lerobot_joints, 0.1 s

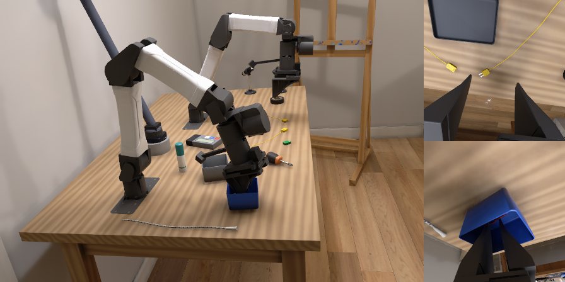R joints -4 6 119 37 91 8, 376 -320 31, 31 -4 -95, 20 98 2, 17. L joints 0 28 72 84 88 1, 398 294 117, -5 -3 -100, -2 100 -3, 75. Camera 584 -1163 550, -28 88 -39, 96 26 -11
{"right_j1.pos": -4.1, "right_j2.pos": 5.9, "right_j3.pos": 119.0, "right_j4.pos": 37.1, "right_j5.pos": 91.0, "right_j6.pos": 7.5, "right_grip.pos": 22, "left_j1.pos": 0.0, "left_j2.pos": 27.8, "left_j3.pos": 71.5, "left_j4.pos": 83.7, "left_j5.pos": 88.4, "left_j6.pos": 1.3, "left_grip.pos": 100}

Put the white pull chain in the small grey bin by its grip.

{"right_j1.pos": -4.1, "right_j2.pos": 5.9, "right_j3.pos": 118.5, "right_j4.pos": 38.5, "right_j5.pos": 91.0, "right_j6.pos": 7.5, "right_grip.pos": 22, "left_j1.pos": 0.0, "left_j2.pos": 27.8, "left_j3.pos": 71.5, "left_j4.pos": 83.7, "left_j5.pos": 88.4, "left_j6.pos": 1.3, "left_grip.pos": 100}
